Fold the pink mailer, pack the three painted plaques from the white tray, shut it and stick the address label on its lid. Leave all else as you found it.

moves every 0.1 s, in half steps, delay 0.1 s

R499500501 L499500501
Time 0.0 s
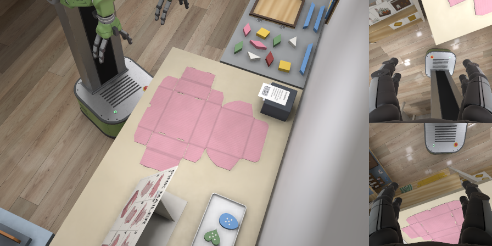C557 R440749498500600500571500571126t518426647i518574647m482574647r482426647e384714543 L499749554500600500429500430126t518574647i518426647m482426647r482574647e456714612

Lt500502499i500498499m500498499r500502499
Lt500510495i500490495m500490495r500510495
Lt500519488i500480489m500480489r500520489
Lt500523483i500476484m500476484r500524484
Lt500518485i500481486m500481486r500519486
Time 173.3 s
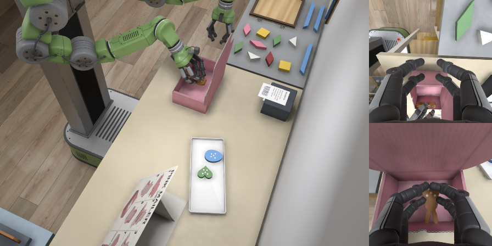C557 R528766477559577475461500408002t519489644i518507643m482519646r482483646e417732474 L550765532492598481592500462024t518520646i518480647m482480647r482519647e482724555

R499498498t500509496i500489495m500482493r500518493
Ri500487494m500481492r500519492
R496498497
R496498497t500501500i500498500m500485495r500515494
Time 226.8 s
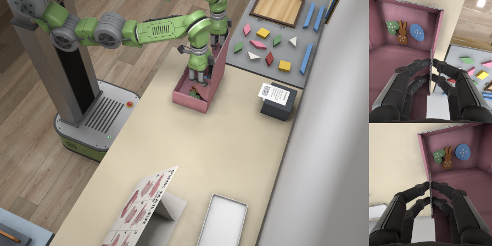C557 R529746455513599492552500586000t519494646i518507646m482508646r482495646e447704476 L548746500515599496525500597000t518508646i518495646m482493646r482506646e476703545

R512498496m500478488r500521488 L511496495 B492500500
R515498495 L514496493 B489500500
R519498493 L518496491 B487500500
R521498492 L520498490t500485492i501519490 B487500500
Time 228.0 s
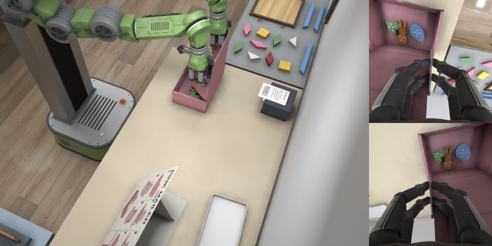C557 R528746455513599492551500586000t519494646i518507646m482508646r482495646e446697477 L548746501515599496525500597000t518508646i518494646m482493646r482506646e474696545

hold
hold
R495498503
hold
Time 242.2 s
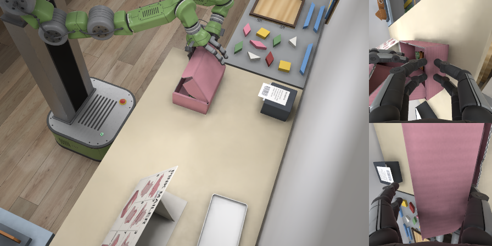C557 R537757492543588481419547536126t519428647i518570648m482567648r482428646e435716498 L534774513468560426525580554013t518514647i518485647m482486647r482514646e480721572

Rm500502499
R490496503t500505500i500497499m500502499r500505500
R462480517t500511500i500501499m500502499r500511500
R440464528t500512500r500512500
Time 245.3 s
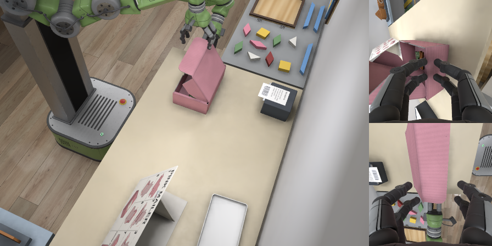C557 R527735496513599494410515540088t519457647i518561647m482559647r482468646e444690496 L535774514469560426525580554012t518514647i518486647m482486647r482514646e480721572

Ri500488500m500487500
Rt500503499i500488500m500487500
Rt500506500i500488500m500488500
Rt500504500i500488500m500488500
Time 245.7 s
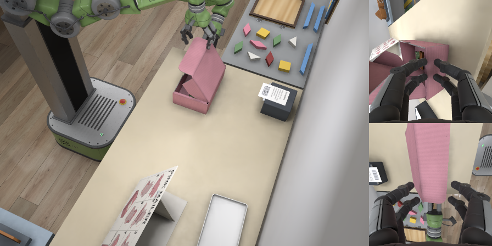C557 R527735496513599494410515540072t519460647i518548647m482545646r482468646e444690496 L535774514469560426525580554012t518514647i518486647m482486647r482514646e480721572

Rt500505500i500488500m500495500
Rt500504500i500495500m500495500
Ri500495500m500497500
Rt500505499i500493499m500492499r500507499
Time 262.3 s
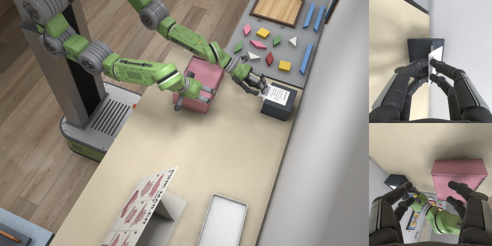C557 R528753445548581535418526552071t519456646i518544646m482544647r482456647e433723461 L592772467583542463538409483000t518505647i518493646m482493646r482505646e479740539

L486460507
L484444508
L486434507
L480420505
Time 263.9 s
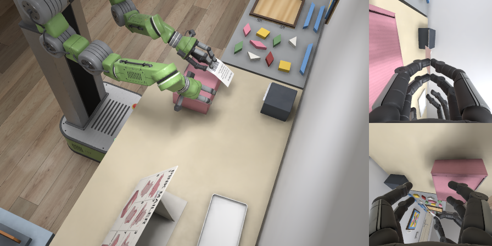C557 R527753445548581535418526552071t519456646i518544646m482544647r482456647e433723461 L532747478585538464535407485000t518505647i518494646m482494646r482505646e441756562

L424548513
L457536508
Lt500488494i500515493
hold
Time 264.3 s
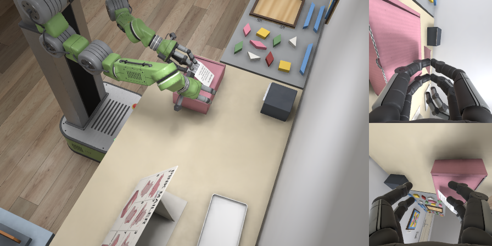C557 R527753445548581535418526552071t519456646i518544646m482544647r482456647e433723461 L519754481586537465534407486000t518505647i518494646m482494646r482505646e436758569

L498500501
R502498504 L498500501
R524496517 L506510499
R546498530500498500500 L512520496
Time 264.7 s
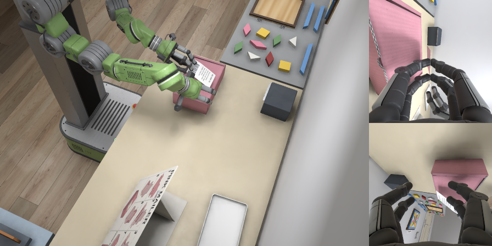C557 R528753445548581535418526552071t519456646i518544646m482544647r482456647e434723461 L519754480586537465535407486000t518505646i518494646m482494646r482505646e436758569

R548502538 L503524501502498504500
R538504546 L489528505503500510500
R530508556 L484528508505500515500
R526512561 L484524508509500522500
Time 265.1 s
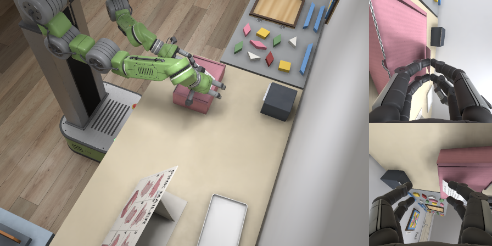C557 R538754453547581535418525551071t519456646i518544646m482544647r482456647e440721463 L519759480585541466538409485000t518505646i518494646m482494646r482505646e436758569

R520520562499500498500 L489522505513500531500
R514526560 L495522503515500539500
R509530549 L500520500515500539500
R504530538 L502514499515500535500
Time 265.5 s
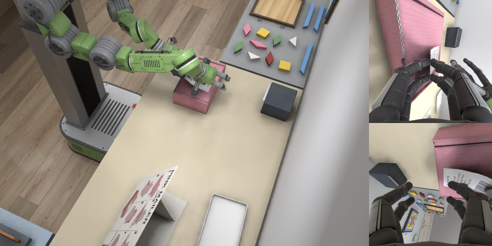C557 R543758466547581535418526551071t519456646i518544646m482544647r482456647e441724468 L517766481573561470557421477000t518505646i518494646m482494646r482505646e439756564

R499530525 L502506499508500521500
R497530513
R496526506 L496498502501500502500
R497520504
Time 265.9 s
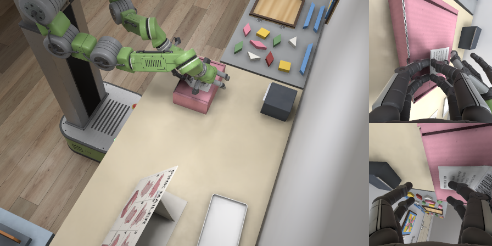C557 R543765472548581535418526551071t519456646i518544646m482544647r482456647e440728471 L517768481562574475569433472000t518505646i518494646m482494646r482505646e443753559

R498520501
R498518501
Ri500502502
Ri500503502
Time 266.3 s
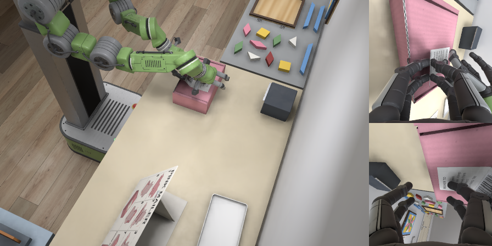C557 R543765472547581535418526551070t519456646i518542645m482544647r482456647e441728471 L517768481562574475569433472000t518505647i518494646m482494646r482505646e443753558

Ri500503503 Lt500491495i500511495m500510495r500489494
Ri500504503 L498494501t500497498i500504498m500504498r500496498
Lt500501500i500499500m500499500r500501500
Ri500505503 L498494501t500501500m500499500r500501500
L498494501t500502500i500498500m500499500r500502500
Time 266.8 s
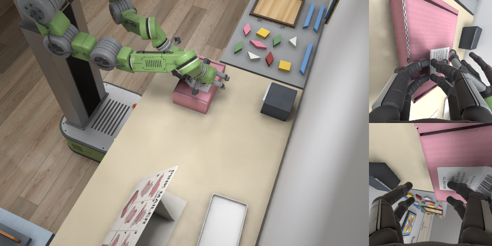C557 R543765472547581535418525551070t519456646i518542646m482544647r482456647e441728471 L517768481562575475569433472000t518506647i518492647m482492646r482506647e443753558

L498494501t500503500i500498500m500498500r500502500
Ri500506502 L500494500t500507500i500495499m500494500r500506500
Lt500511500i500489499m500488500r500511500
Ri500507501 Lt500510500i500487498m500489500r500511500
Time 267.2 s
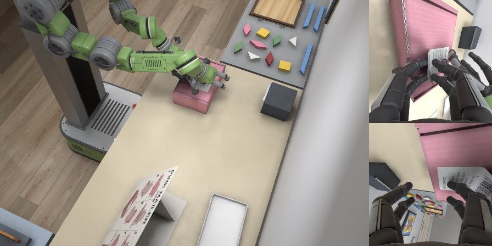C557 R543765472547581535418525551070t519456646i518542647m482544647r482456647e441727471 L517768481562574475569433472008t518511647i518487647m482488646r482510646e443752558

Li500489498
Ri500507501 Lt500503500i500493498
Ri500507501 L495496503
L493494504
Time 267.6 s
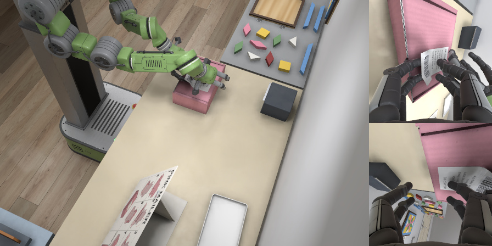C557 R543765472547581535418525551071t519456646i518543647m482544647r482456647e441727471 L517768481562574475569433472028t518520647i518476646m482478646r482519646e443752558

L491492504i500499499
Ri500507501 L486492507
L479492508i500500499
L472492512i500501500
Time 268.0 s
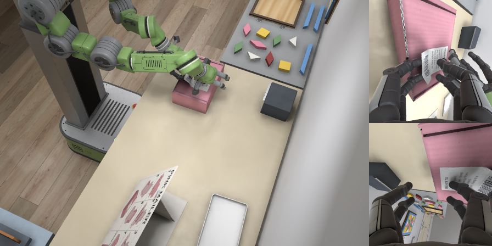C557 R543765472547581536418525551075t519456646i518548646m482544647r482456647e441727471 L515767482562574474569433472028t518520647i518476646m482478646r482520647e442753559

Ri500502502 L467492514i500502500
Ri500498502 L462490517
Ri500494502 L460490518i500502499m500502500
Ri500493502 L479496511i500502500
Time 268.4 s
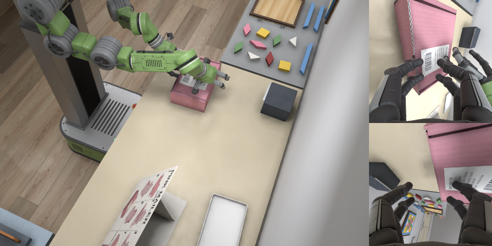C557 R543765472546581536418524551079t519456646i518552646m482544647r482456647e441727471 L508765485562574474569433472026t518520647i518478646m482478646r482520647e440753562

Ri500493502
Ri500492502 L502502499
Ri500491502
Ri500489502 L502502499
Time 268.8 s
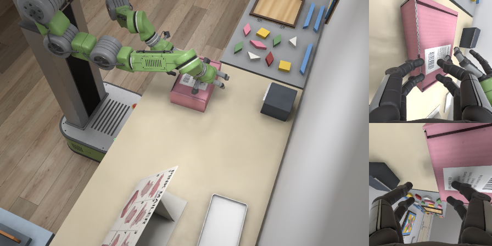C557 R543765473546581536418524551078t519456646i518550646m482544647r482456647e441727471 L506765486562574475569433472025t518520647i518479646m482480646r482520647e439753564

Ri500488502
Ri500487502 L504502498
Ri500486501 L505504497
Ri500485501 L505506497
Ri500484501
hold
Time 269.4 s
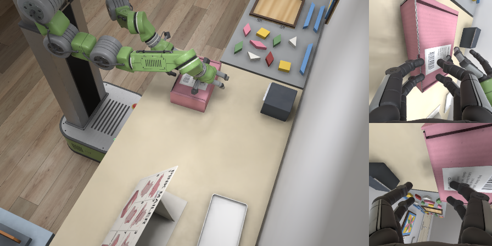C557 R543765473546581536418524551072t519456646i518545646m482544647r482456647e441727471 L507765485562574475569433472025t518520647i518480646m482480646r482520647e439753564

hold
R482496487504496494500i500493501 L496480502502496504500t500497500i500502500m500502500r500497500
R464476473509492491500 L496464500504492507500t500495500i500504500m500504500r500495500
R464466455514494488500i500501500 L517470489t500495500i500504500m500504500
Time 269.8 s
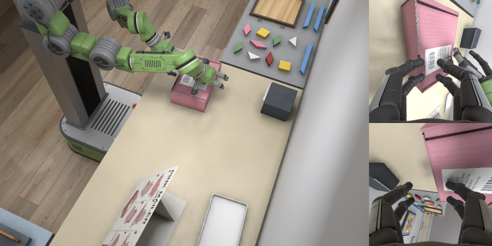C557 R541765472546580537417524551064t519456646i518537647m482544647r482456647e440728470 L507764486562575476570434473024t518520647i518480646m482480646r482519646e439752563

R466478441518498491500i500507500 L544484480t500496500i500504500m500504500r500495500
R471494443518498491500i500508499 L571500476t500497500i500504500m500504500r500497500
R478512451514498493500i500507499 L586512471t500497499i500504499m500504499r500495499
R483524462512500496500 L590522471t500499500i500501500m500501500r500499500
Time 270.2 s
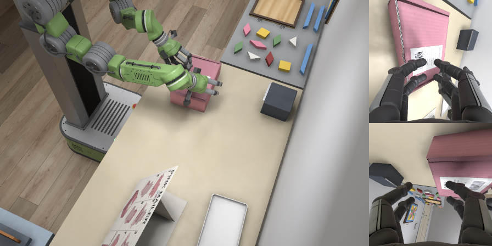C557 R534761459551571549418524552069t519456646i518541647m482544647r482456647e434729463 L518761481560577479572436474012t518513647i518485646m482486646r482513647e448748552

R487530470510500497500 L586528471i500501500m500501500
R493526486 L562534480
R496520497 L533532490
R494522501i500499501 L513522498
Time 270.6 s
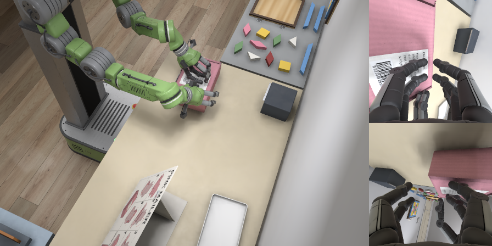C557 R532765454552566553418522553072t519456646i518544646m482544647r482456647e434730461 L534768475560577479572436473010t518513647i518486646m482487646r482512646e454747547

hold
hold
R499520498i500503502 Li500500501
Lm500499501
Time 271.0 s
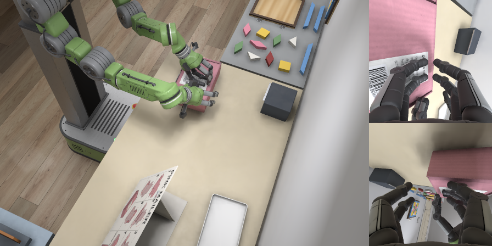C557 R532765455552567553418521554070t519456646i518542646m482544647r482456647e434730460 L535769475561577478572436474010t518513647i518487646m482487646r482512646e454748547

Ri500503502 L501504497
L499504498i500499501
Ri500504502 L486506503i500498501
L473506509
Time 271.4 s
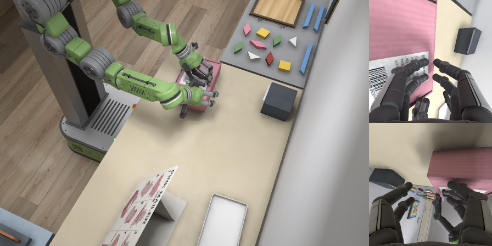C557 R532765454552567553418521554070t519456646i518542646m482544647r482456647e434730460 L535769475561576478572436474008t518513647i518489646m482489646r482512646e454748547

Ri500504502 L466506513m500497501
L464506513i500496501m500496501
L463506512
Ri500505501 L466508513i500495501
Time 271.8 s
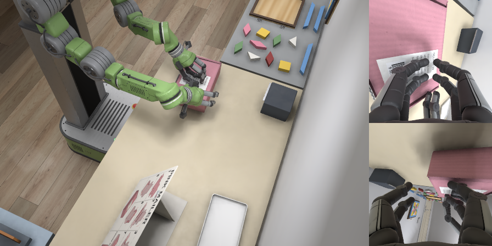C557 R532765454552567553418521554070t519456646i518543647m482544647r482456647e434730460 L527770478561576478572435474008t518513647i518489646m482489646r482512646e450749551

L466510513i500495501m500496501
Ri500506501 L464510513m500495501
L464510513i500494501m500494502
L464510513i500493502
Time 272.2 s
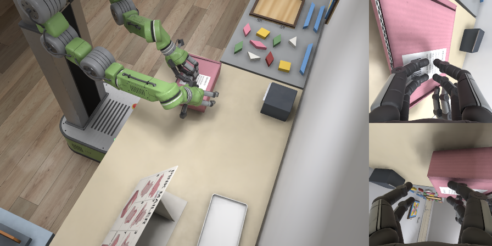C557 R532765454552567553418521554070t519456646i518543647m482544647r482456647e434730460 L520770480561576478572435474007t518513647i518489646m482489646r482512646e446751555

Ri500506501 L464508513m500493502
L468508512i500493502
Ri500507501 L481508507i500492502m500493502
hold
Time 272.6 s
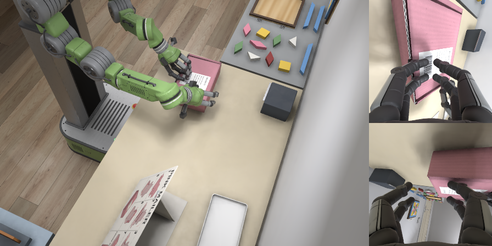C557 R532765454552567553418521554071t519456646i518543647m482544647r482456647e434730460 L513770483561576478572435474008t518513647i518488646m482490646r482512646e442752559

Lm500490502
hold
R496520502t500497500i500510500m500503500r500498500 L496506502t500503500i500489502m500486502r500503500
R496508502i500511500r500497500 L496496502t500508500i500482502m500479502r500509500
R496492502i500512500 L496480502t500513500i500475501m500471501r500514500
R496464497i500512500 L496458506t500516500i500470499m500466499r500517500
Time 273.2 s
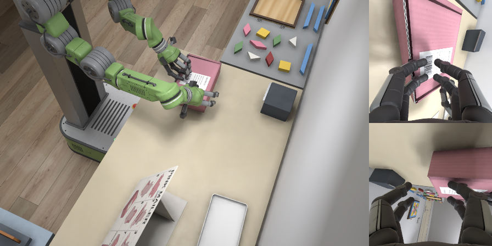C557 R532765454552567553418521553075t519454646i518545647m482546647r482454647e434730460 L513769483561576478572436474022t518518647i518480647m482482646r482517646e442751559

R493438490m500501500 L501438515t500518500i500470497m500467497r500518500
R480430461i500496500 L513430547t500513500i500491499m500486499r500514500
R471434428i500493500 L523434578i500503500m500503500
R467434411i500493500 L532438591i500509501m500511501
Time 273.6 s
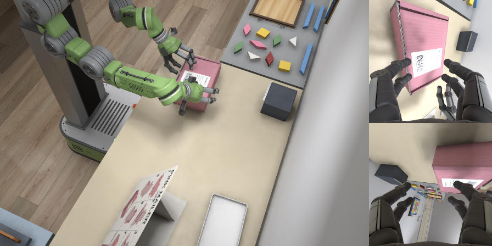C557 R530755450552567553418522553084t519453646i518554647m482547647r482453647e434726458 L514758487561577478572436474068t518536647i518452645m482449645r482535647e443749559

R469442415 L532442587
R480464447 L519464555m500505501
L505488520
hold
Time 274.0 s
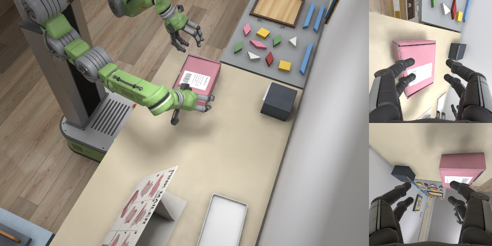C557 R524743433552567553418522553078t519453646i518547647m482547647r482453647e435718449 L520746504560577478572436474062t518539647i518460646m482460646r482539647e443747564

hold
hold
hold
L497498504
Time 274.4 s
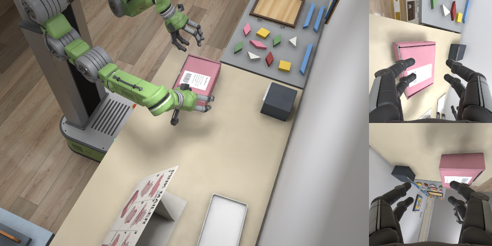C557 R524743433552567553418522553078t519453646i518547647m482547647r482453647e435718449 L520746504561577478572436474062t518539647i518461646m482461647r482539647e443747564

L496498504
hold
hold
hold
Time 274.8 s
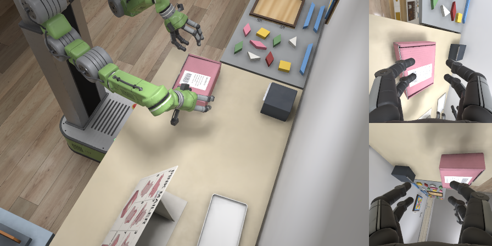C557 R524743433552567553418522553078t519453646i518547647m482547647r482453647e435718449 L520746504561577478572436474062t518539647i518461646m482461647r482539647e443747564

hold
hold
hold
hold
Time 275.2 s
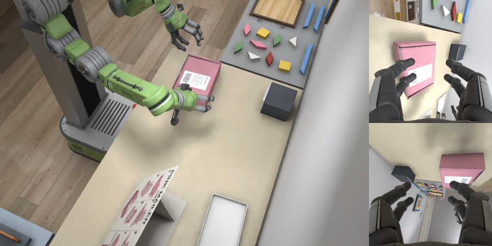C557 R524743433552567553418522553078t519453646i518547647m482547647r482453647e435718449 L520746504561577478572436474062t518539647i518461646m482461647r482539647e443747564

hold
hold
hold
hold
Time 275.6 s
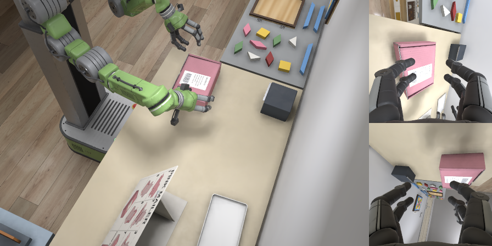C557 R524743433552567553418522553078t519453646i518547647m482547647r482453647e435718449 L520746504561577478572436474062t518539647i518461646m482461647r482539647e443747564

done
